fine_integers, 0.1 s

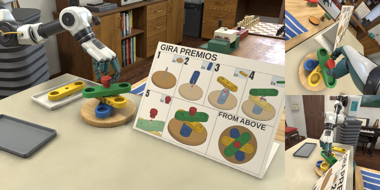R 616 -396 143, 0 0 -100, 95 -31 0, 43, tips 15 18 125, 23 75 126, 6 75 125, -10 41 60, -22 40 54. Base. Camera 884 -1313 544, -14 89 -44, 99 15 0
61617,-39607,14255,-25410,-18394,-31,4271,1458,1758,12452,2332,7546,12552,622,7511,12495,-987,4051,6002,-2204,4041,5423,0,0,0

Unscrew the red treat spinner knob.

61648,-39545,14171,-29294,-11303,-10,4356,1468,1719,12454,2318,7543,12552,622,7554,12497,-993,4043,6161,-2109,3888,5873,0,-12,-1
